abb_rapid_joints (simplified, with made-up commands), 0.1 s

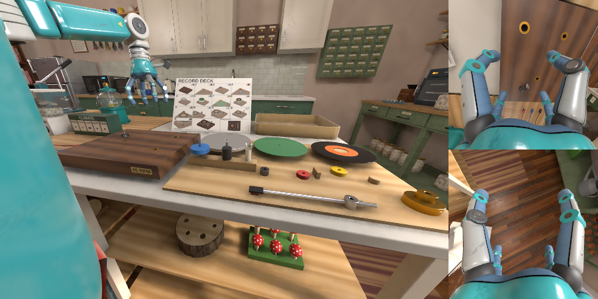R joints 38 78 -14 128 -110 99 -11, 436 -390 215, 47 -12 -87, -47 -87 -14, 126, tips 0 -73 123, 72 0 123, 0 72 123, -72 0 123. L joints 5 95 4 74 -79 101 -103, 332 656 180, -1 -16 -99, -1 -99 16, 94, tips 0 54 123, 54 0 123, 0 -54 123, -54 0 123. Torso joints 421. Base. Head 47 23. Camera 140 67 229, 63 67 -39, 73 -69 0
T_ROB_R: MoveAbsJ [38.4,77.8,-13.9,127.8,-110.0,98.6,-11.0], v10, fine, tool0;
T_ROB_R: g_MoveTo 126.1;
T_ROB_R: Set_thumb [0.0,-72.6,123.2];
T_ROB_R: Set_index [72.4,0.0,123.3];
T_ROB_R: Set_middle [0.0,72.4,123.3];
T_ROB_R: Set_ring [-72.4,0.0,123.3];
T_ROB_L: MoveAbsJ [5.0,94.7,4.2,74.2,-78.5,100.7,-103.4], v10, fine, tool0;
T_ROB_L: g_MoveTo 94.4;
T_ROB_L: Set_thumb [0.0,54.0,123.1];
T_ROB_L: Set_index [53.8,0.0,123.2];
T_ROB_L: Set_middle [0.0,-53.8,123.2];
T_ROB_L: Set_ring [-53.8,0.0,123.2];
Set_torso [421.2];
Set_base [0.0,0.0,0.0];
Set_head [46.6,23.2];

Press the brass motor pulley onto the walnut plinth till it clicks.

T_ROB_R: MoveAbsJ [38.2,77.8,-14.0,127.7,-110.3,98.7,-10.7], v300, fine, tool0;
T_ROB_R: Set_index [72.3,0.0,123.3];
T_ROB_R: Set_middle [0.0,72.3,123.3];
T_ROB_R: Set_ring [-72.3,0.0,123.3];
T_ROB_L: MoveAbsJ [6.6,94.5,3.1,74.2,-78.9,101.1,-103.6], v500, fine, tool0;
T_ROB_L: g_MoveTo 94.8;
T_ROB_L: Set_thumb [0.0,54.3,123.0];
T_ROB_L: Set_index [54.2,0.0,123.1];
T_ROB_L: Set_middle [0.0,-54.2,123.1];
T_ROB_L: Set_ring [-54.2,0.0,123.1];
Set_base [9.9,2.7,-6.3];
Set_head [46.4,23.2];
